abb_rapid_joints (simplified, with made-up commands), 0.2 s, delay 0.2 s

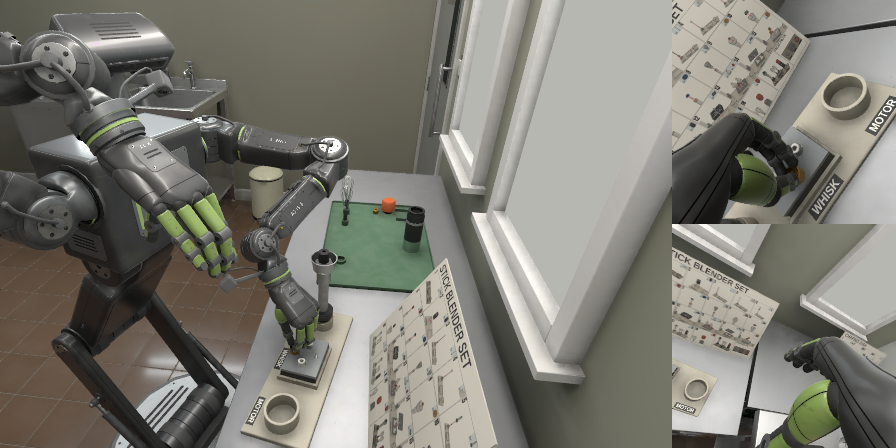R joints 2 137 28 116 120 -62 44, 391 -245 444, 0 0 -100, 100 0 0, 96, tips 15 -12 123, 21 106 124, 4 106 125, -13 107 122, -28 104 102. L joints 88 16 -111 114 40 -73 97, 415 -30 73, 0 1 -100, -96 27 0, 2, tips 15 -38 125, 24 -56 125, 6 -53 124, -10 -40 66, -21 -39 59. Torso joints 445. Base. Camera 709 -552 721, -32 80 -51, 92 39 3
T_ROB_R: MoveAbsJ [2.3,136.8,28.4,116.1,119.7,-61.8,44.1], v10, fine, tool0;
T_ROB_R: g_MoveTo 96.0;
T_ROB_R: Set_thumb [15.0,-12.0,123.1];
T_ROB_R: Set_index [21.1,105.6,124.2];
T_ROB_R: Set_middle [4.0,106.3,125.3];
T_ROB_R: Set_ring [-12.5,106.7,121.6];
T_ROB_R: Set_little [-28.1,104.4,102.2];
T_ROB_L: MoveAbsJ [88.0,15.7,-110.9,114.1,40.3,-72.7,97.4], v10, fine, tool0;
T_ROB_L: g_MoveTo 1.6;
T_ROB_L: Set_thumb [15.4,-38.0,124.5];
T_ROB_L: Set_index [24.1,-56.2,125.5];
T_ROB_L: Set_middle [6.1,-52.9,123.9];
T_ROB_L: Set_ring [-10.3,-40.1,66.2];
T_ROB_L: Set_little [-21.2,-39.2,59.5];
Set_torso [445.3];
Set_base [0.0,0.0,0.0];

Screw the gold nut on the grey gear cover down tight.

T_ROB_R: MoveAbsJ [2.2,136.8,28.4,116.1,119.7,-61.7,44.0], v10, fine, tool0;
T_ROB_L: MoveAbsJ [93.3,22.2,-117.6,112.5,44.5,-42.5,66.6], v150, fine, tool0;
T_ROB_L: g_MoveTo 5.8;
T_ROB_L: Set_thumb [14.4,-37.9,125.0];
T_ROB_L: Set_index [24.0,-55.4,125.8];
T_ROB_L: Set_middle [7.2,-61.1,128.0];
T_ROB_L: Set_ring [-10.4,-40.5,66.0];
T_ROB_L: Set_little [-20.9,-39.2,59.6];
Set_base [0.0,0.1,0.0];
